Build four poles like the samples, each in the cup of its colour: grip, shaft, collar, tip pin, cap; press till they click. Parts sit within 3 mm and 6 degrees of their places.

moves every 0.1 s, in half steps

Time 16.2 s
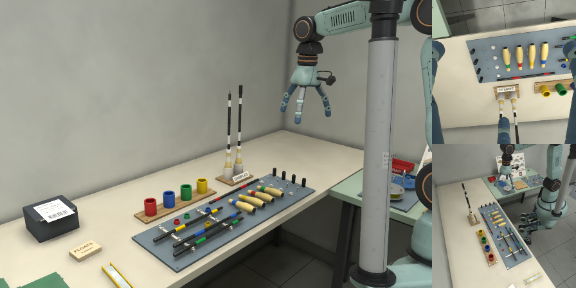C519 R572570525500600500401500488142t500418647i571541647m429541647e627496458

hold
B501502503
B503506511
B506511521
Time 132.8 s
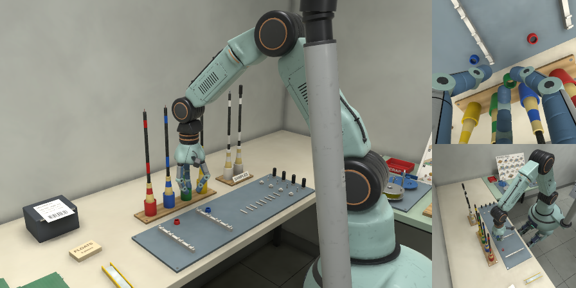C519 R485622506502600499403502524023t500475647i515508650m485509650e542509470

R503380531498538496500
R503378531498540496500
R500380532498540496500
R499380533498538496500
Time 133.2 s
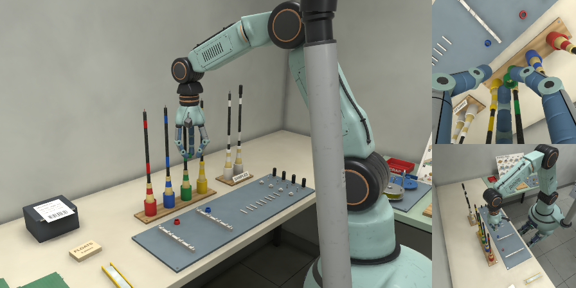C519 R486595513503600496414504551023t500475647i515508650m485509650e549504467

R499380533498534496500
R497380537498530496500
R493382542499524497500
R490388544500516500500
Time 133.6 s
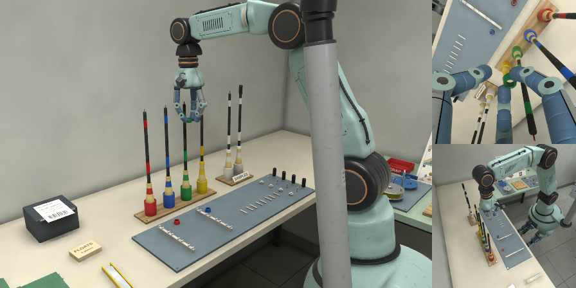C519 R485569521504600495427506568023t500475647i515508650m485509650e550505468

R486402546503508502500
R483422549505500503500
R482454548506496502500
R482484541508496503500
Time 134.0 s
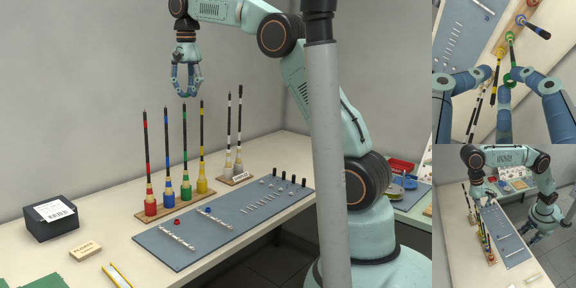C519 R482554531502600498427502568023t500475647i515508650m485509650e545510475

R488510525
R496524509
R499518502
R499506502
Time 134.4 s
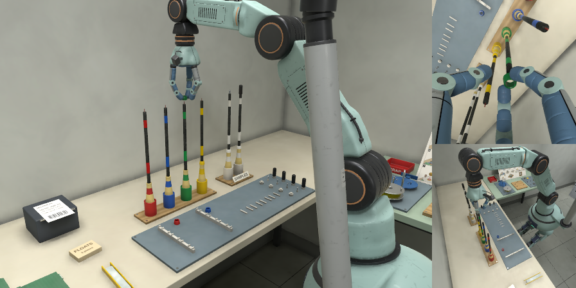C519 R481558533501600500427501568023t500475647i515508650m485509650e543511476

hold
hold
R501510498
R499520497
R498524499
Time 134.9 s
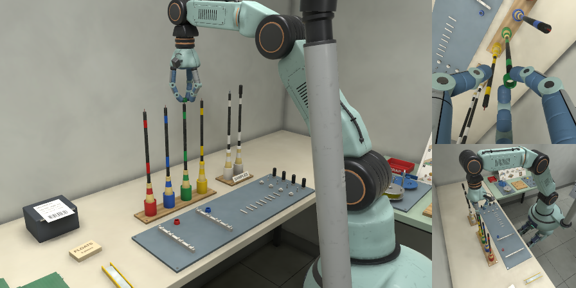C519 R481560533501600500426501568023t500475647i515508650m485509650e544511476

R500524500
R500522500
R500520500
R500512500
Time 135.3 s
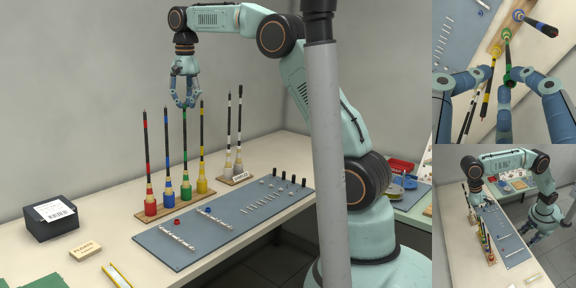C519 R481565533501600500426501568023t500475647i515508650m485509650e544510475

hold
hold
R500510500502500504500
R500518500504500505500
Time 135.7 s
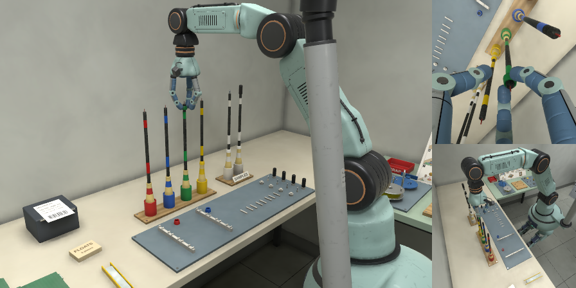C519 R480566533500600500426499568023t500475647i515508650m485509650e545510475

R503524499507500507500
R503526499509500511500
R504526498511500515500
R505526496513500516500
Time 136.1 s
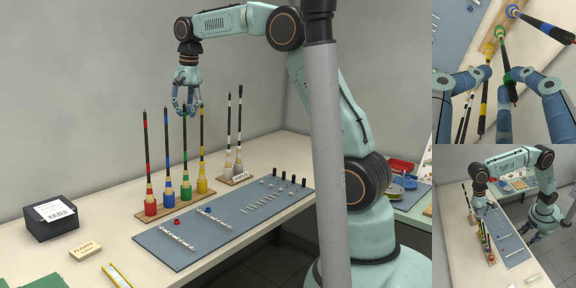C519 R481571533493600506427491567023t500475647i515508650m485509650e550505470

R503526495515500517500
R502524497515500517500
R504522498515498517500
R504522498516498518500
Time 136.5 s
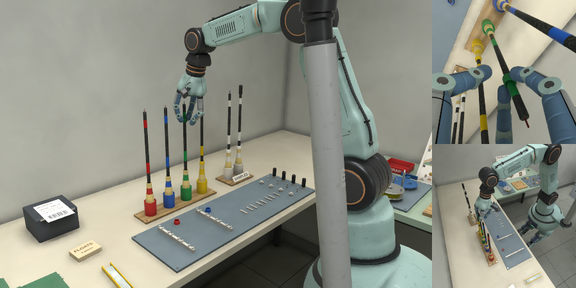C519 R481577533479596518429472565023t500475647i515508650m485509650e557500464

R504524498516500518500
R502524497515500517500
R502522497515500517500
R504522498515500517500
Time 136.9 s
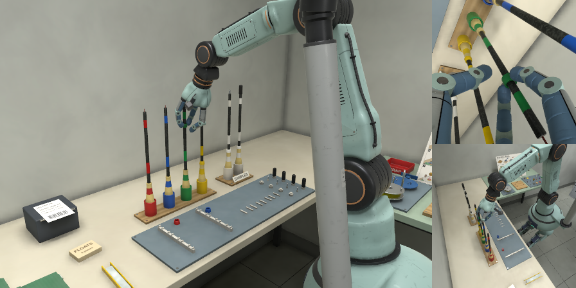C519 R481582532467590529434456560023t500475647i515509650m485509650e563497459

R504524498515500517500
R504524498515500517500
R501524498516500516500
R501524498514500515500
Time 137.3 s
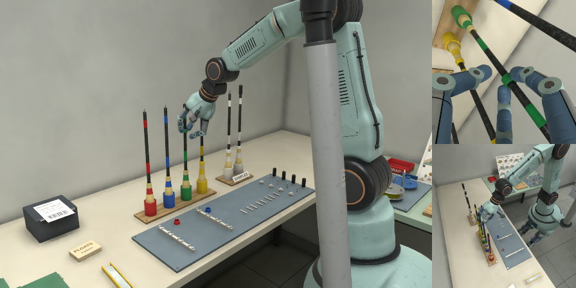C519 R482587532456581539440441554023t500475647i515509650m485509650e566496456

R501526498513500516500
R503528499513502516500
R501530498514502515500
R501532498513500513500
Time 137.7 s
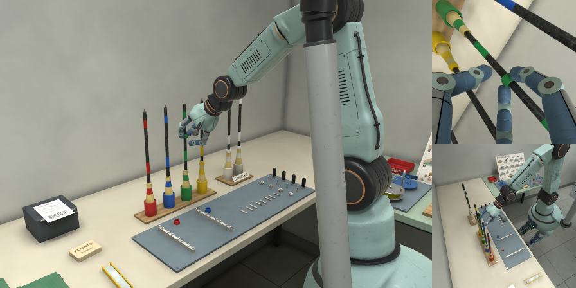C519 R482592532448572547447430549023t500475647i515509650m485509650e566496456

R501540498510500510500
R500550500507500507500
R500560500504500505500
R500564500
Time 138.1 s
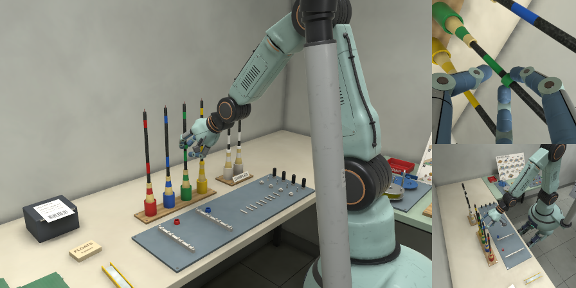C519 R482601532443565551452424544023t500475647i515509650m486509650e561498461

R500564500
R500562500
R500556500
R500544500
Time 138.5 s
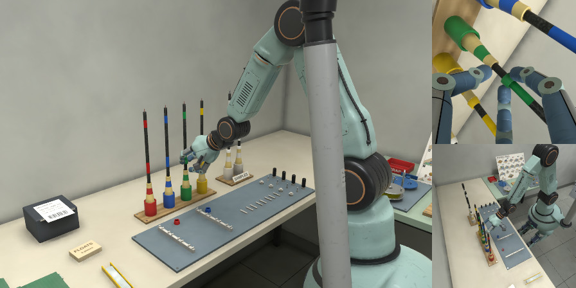C519 R482617532443564551453423543023t500475647i515509650m486509650e553503468

R500532500
R500520500
R500510500
hold
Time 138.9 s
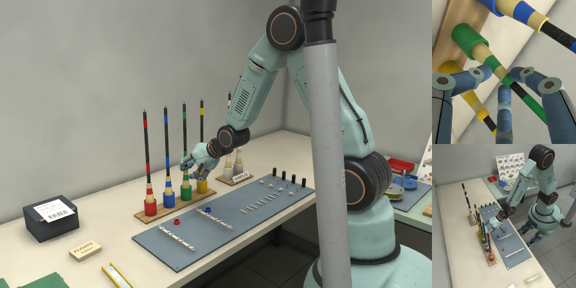C519 R482621532443564551453423543023t500475647i514509650m486509650e550506471

hold
Ri497499499m503499499
R502500501i499500500m501500500
R503500499t500498500i502501500m498501500
R505500496t500495500i504502500m496502500
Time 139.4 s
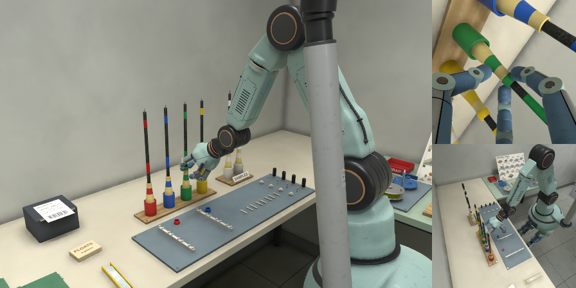C519 R482621532443564551453423543026t500474647i516510650m484510650e550506471

R515494486t500490500i512507498m488507498
R526490476501500498500t500495500i511506497m489506497
R529490471501494491500t500501499i507503497m493503497
R527496475504486481500t500506499i501500498m498500498
